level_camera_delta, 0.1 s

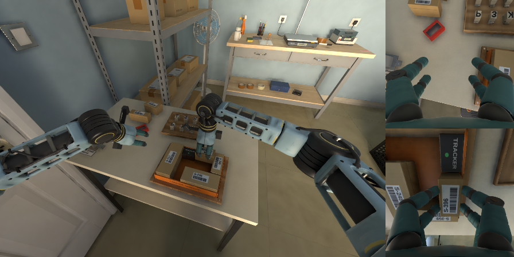R 53 490 385, 0 100 0, 28 0 96, 33, tips 19 -23 130, 19 26 131, -19 25 131, -19 -24 131. L -230 427 400, 1 81 59, 99 9 -13, 74, tips 19 45 131, 19 -45 131, -19 -44 131, -19 45 131. Base. Camera 1385, 0 69 73, 100 0 0

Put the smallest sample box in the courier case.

R500515503500500500485t500516495i500475491m500475490r500523491 L500500500500500500501t500500500i500500500m500499500r500500500 B500500500
